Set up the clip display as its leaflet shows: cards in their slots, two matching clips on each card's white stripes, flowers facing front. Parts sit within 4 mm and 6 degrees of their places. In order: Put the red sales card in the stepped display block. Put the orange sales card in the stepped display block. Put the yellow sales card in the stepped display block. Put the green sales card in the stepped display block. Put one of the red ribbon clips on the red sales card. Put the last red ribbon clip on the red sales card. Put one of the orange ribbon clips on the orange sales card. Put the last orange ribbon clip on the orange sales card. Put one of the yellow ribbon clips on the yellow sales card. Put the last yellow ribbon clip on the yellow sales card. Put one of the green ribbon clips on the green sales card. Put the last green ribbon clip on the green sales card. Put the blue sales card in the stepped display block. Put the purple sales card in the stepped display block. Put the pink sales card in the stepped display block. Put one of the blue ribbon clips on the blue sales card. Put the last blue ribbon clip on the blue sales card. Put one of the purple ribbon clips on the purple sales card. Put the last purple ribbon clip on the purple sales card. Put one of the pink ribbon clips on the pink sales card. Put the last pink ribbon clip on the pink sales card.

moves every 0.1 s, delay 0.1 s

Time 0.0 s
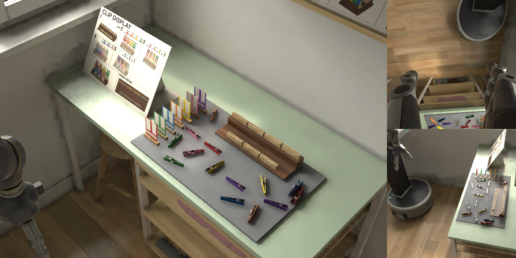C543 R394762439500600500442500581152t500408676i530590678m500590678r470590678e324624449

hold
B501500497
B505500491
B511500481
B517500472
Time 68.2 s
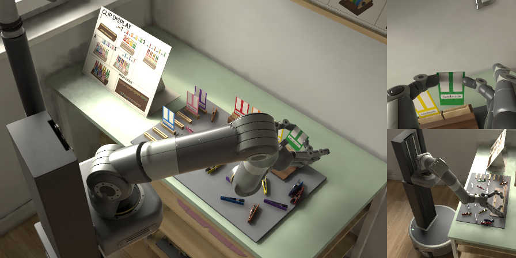C543 R587793557571498570565539435049t500462661i530600674m500534662r470594676e534705466

R500508499
R500509500
R500509500
R500508500
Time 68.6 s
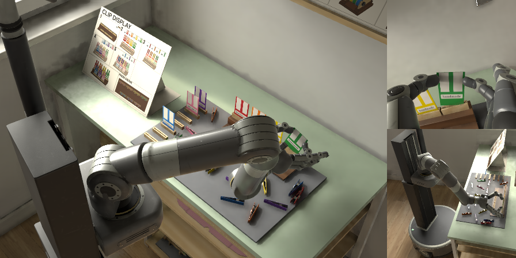C543 R587797557571498570565539435049t500462661i530600674m500534662r470594676e535708467

R500506500
R500504500
R500502500
hold
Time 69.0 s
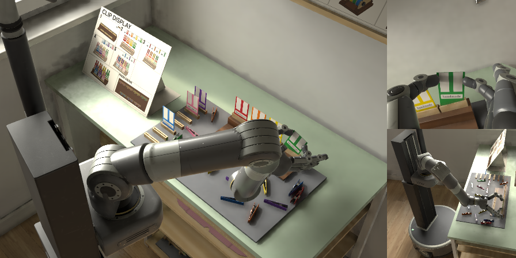C543 R587799557571498570565539435049t500462661i530600674m500534662r470594676e536711467

hold
R500501499r500501500
Rt500503503i500506496m500497502r500508497
R499501499t500496511i500517489m500505511r500519489
Rt500490514i500518488m500511515r500522487
Ri500514490m500510511r500521485
Ri500509492m500508506r500514490
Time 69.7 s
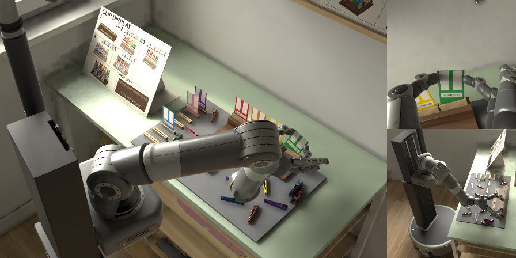C543 R587800557571498570565539435058t500458670i530614666m500540673r470611667e536711467

Ri500507494m500503502
R499499499
R495496495t500501499
R490494490
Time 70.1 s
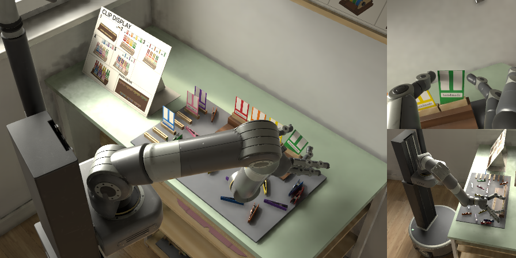C543 R586800557571498570565539435072t500451676i530625657m500547678r470624657e536711467

R488493489
R489494490
R493496493
hold
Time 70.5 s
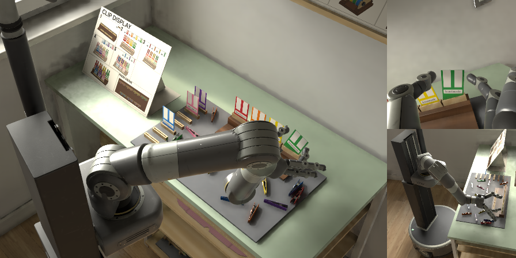C543 R582797552571498570565539435072t500452676i530625657m500547678r470624657e535708463

hold
R500500500
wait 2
Rt500499500
Rt500493502m500506502
Rt500479504m500520503
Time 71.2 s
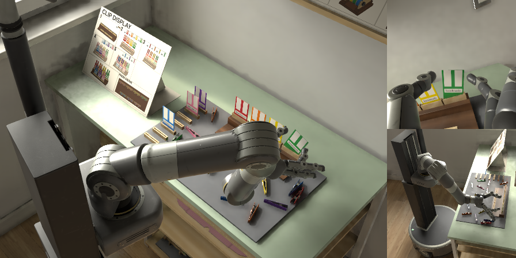C543 R581796552571498570565539435072t500452676i530625657m500547678r470624657e534708462

Rt500465502m500532502
Rt500463498m500533498
Rt500476496m500525496
Rt500488497m500513497
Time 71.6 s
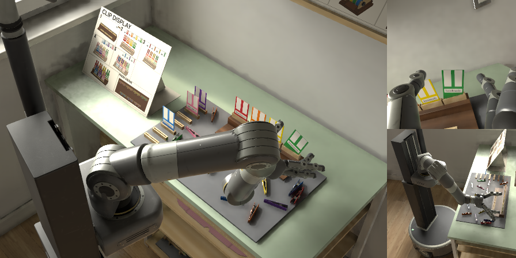C543 R581796552571498570565539435134t500420679i530625657m500578681r470624657e534708462

Rt500495498
hold
R500500500499500500500t500502499m500496500
R501499500494499500500t500511499m500488500e494483511
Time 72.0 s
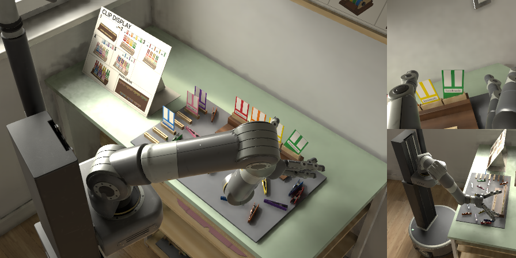C543 R581796552571498570565539435152t500409676i530625657m500591678r470624657e534708462

R502497501488497500500t500511500m500488500
R503494502481495499500t500510500m500489500
R504494501476493498500t500508500m500489500
R504493502475491498500t500507500m500489500
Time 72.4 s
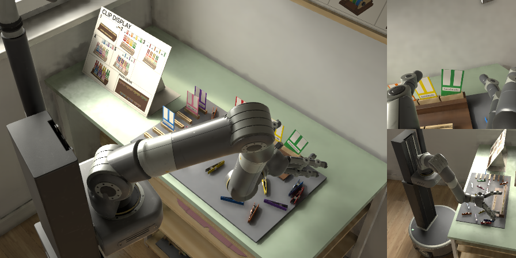C543 R582796552568510572568527432133t500420676i530625657m500577678r470624657e529696469

R505493502475489499500t500506499m500489499
R506493501475488499500t500506499m500489499
R505493501476488499500t500507500m500488500
R505494502477487499500t500508500m500487501
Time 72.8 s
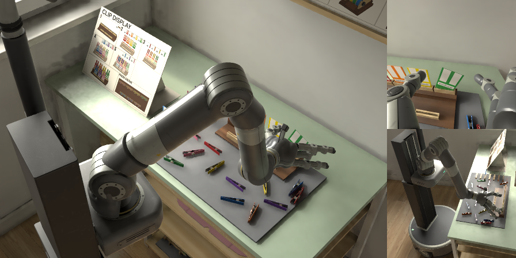C543 R584794553557535574580500439112t500428676i530625657m500563678r470624657e515677480

R505494502477485499500t500509500m500487501e477481513
R505494501479485500500t500509500m500488500e481486515
R505494502482486500500t500509500m500488500e485491518
R505495502484486500500t500509500m500488500e488495520
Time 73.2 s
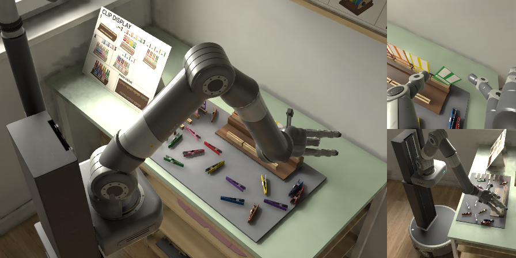C543 R585791553542558570590482461088t500437676i530625657m500548678r470624657e505669485

R504496503484485500500t500510500m500488500e491498523
R504496502484484500500t500510500m500487500e493501526
R504496503484482501500t500511500m500487500e497505525
R505496503483480502500t500511500m500487500
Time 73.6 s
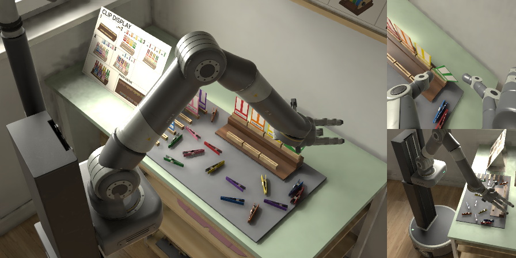C543 R587790554527574562596475488063t500447676i530625657m500533678r470624657e501668495

R505496502484479502500t500512500m500488500
R505496503485478503500t500512500m500494500
R505496503485477504500t500512500m500495500
R505496503486476504500t500513500
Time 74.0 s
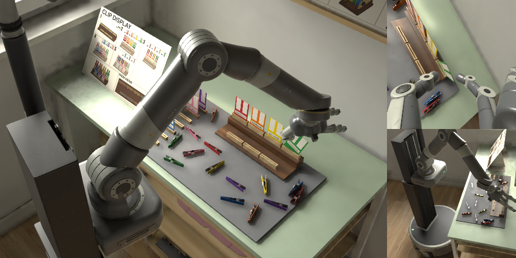C543 R589788555507587549595479524036t500460676i530625657m500519679r470624657e504673504

R505497503488476505500t500513499
R505497503490477506500t500513499m500499499
R505498502492482506500t500502499i500499501m500496498r500499501e517530517
R503498502495487504500t500503499i500496503m500492497r500495505e510526521
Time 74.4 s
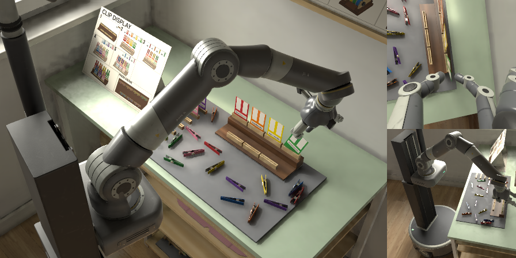C543 R591786556486594530580493559019t500475676i530625657m500517678r470624657e512685510

R500499502498492503500t500501500i500499500m500501500r500501500
R500500501499497501500t500503500i500500499m500499500r500499500e502508507
Rt500505499i500496504m500496499r500498502e500503505
Rt500507498i500494505m500491497r500493506
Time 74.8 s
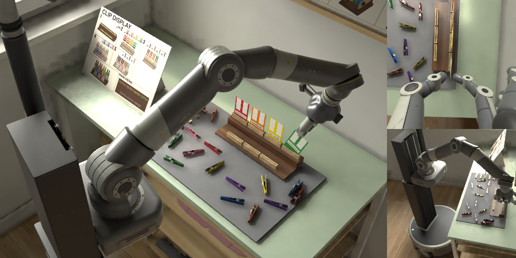C543 R592786556478595522572500569013t500477675i530623658m500514677r470623658e515692516

Rt500502501i500502498m500505502r500505496
Rm500508502r500505496
R500500500i500504497
R498505502r500503497
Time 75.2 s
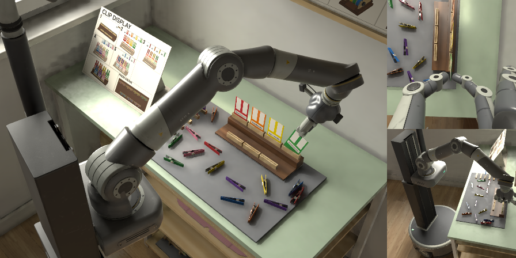C543 R592786556478595522572500569010t500481675i530618663m500514677r470621660e515692517

R497511504i500505496r500502498
R496516505i500505495
R496518505
R497515504i500504496
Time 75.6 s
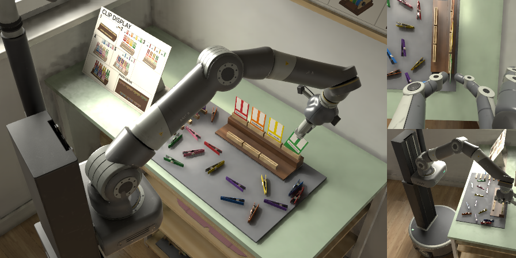C543 R591790558478595522572500569014t500480676i530622660m500517678r470624657e515693518

R498511502i500503497
R498505501i500503497
R499501500i500503497
Ri500503497
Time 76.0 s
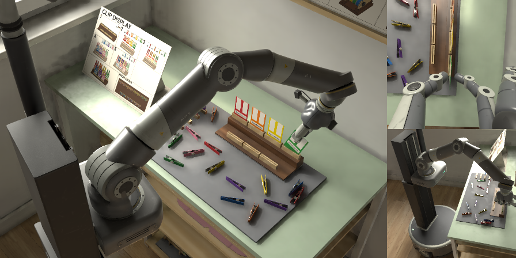C543 R590795559478595522572500569014t500480676i530620661m500517678r470624657e515695520

Ri500503497
Rt500505500i500505495m500497500
R500500500501500501500t500506500m500496500
hold
R500500499t500506500m500496500
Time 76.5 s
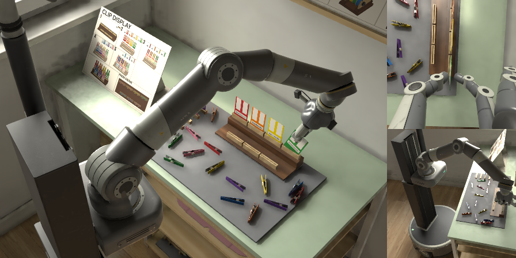C543 R590795559478595523572500569009t500483676i530619662m500515678r470624657e515695519

R498499499t500506500m500496500
R498499499t500503499m500496500
R499500499t500499499m500495500
Rt500502499m500499499
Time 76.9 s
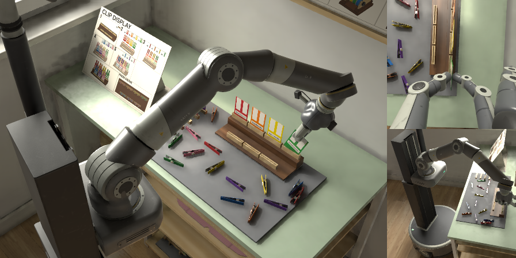C543 R589795558478595523572500569000t500488676i530619662m500511678r470624657e515695519

R499500500t500506498i500504496m500495497r500498502
R499498500499500499500t500509497i500501500m500492496r500493506
R499497501497500497500t500509497i500496503m500489496
R498497502495500496500t500507497i500494505r500492506
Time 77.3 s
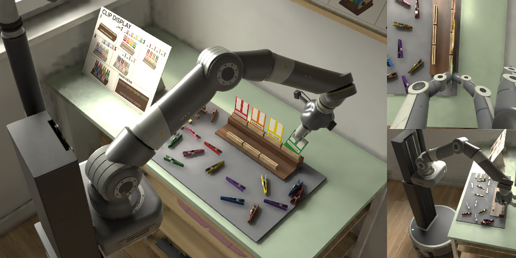C543 R589795558478595523572500569000t500490675i530618663m500510677r470622659e515694519

R496497504494500494500i500492506m500489495r500492506
R494498507492500492500i500492505r500492506
R492500508491500491500i500494504r500492505
R492503508491499491500i500494503r500492505
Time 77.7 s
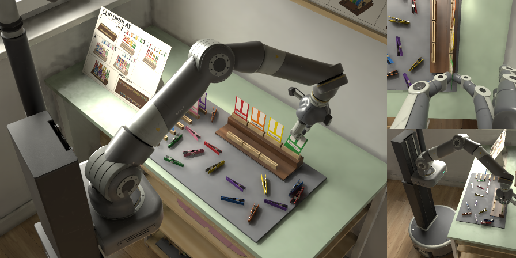C543 R588794560487598514572500569000t500490675i530610669m500510677r470612667e508691525

R494504506492499492500i500493504r500492505
R495504505494500494500r500492505
R496504505495500496500i500494503
R498503503497500497500
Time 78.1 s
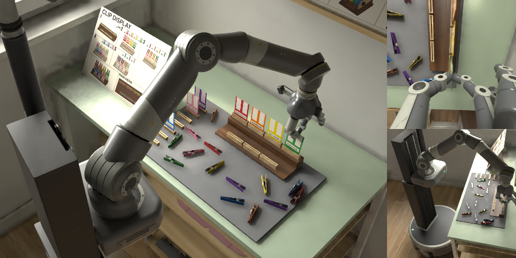C543 R585795563498600503572500569000t500490675i530602673m500510677r470603673e500689532

hold
Ri500496502
hold
hold
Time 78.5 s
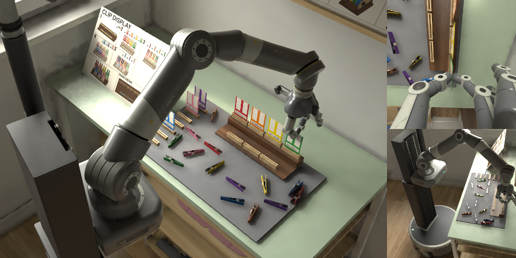C543 R585796563500600500572500569000t500490675i530598675m500510677r470599675e498689534

hold
R500501500500500501500t500503499m500495498
Rt500500499i500501500m500499500
Rt500498500m500501500
